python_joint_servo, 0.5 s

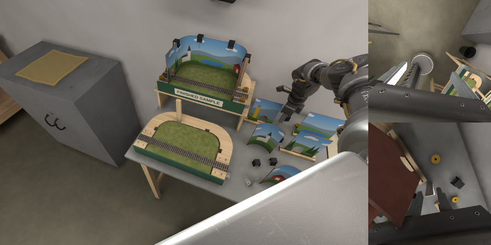R joints 73 58 -123 42 -48 26 -119, 446 -707 81, 0 0 -100, 43 -90 0, 34. L joints 164 59 -135 135 -84 39 -150, 330 400 498, 0 -1 -100, 82 -57 0, 110. Torso joints 928. Base. Head -23 52. Camera 120 -30 767, 57 -24 -79, -39 -92 0
right.servo_j([1.281, 1.010, -2.146, 0.725, -0.845, 0.460, -2.081])
right.gripper.move(0.034)
left.servo_j([2.869, 1.023, -2.353, 2.362, -1.460, 0.686, -2.626])
left.gripper.move(0.110)
torso.move(0.928)
base.move(0.000, 0.000, 0.000)
head.move(-0.403, 0.907)

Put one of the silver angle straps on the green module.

right.servo_j([1.282, 1.007, -2.149, 0.720, -0.846, 0.464, -2.082])
right.gripper.move(0.000)
left.servo_j([2.869, 1.023, -2.352, 2.363, -1.460, 0.687, -2.625])
base.move(0.000, 0.000, 0.001)
head.move(-0.401, 0.907)
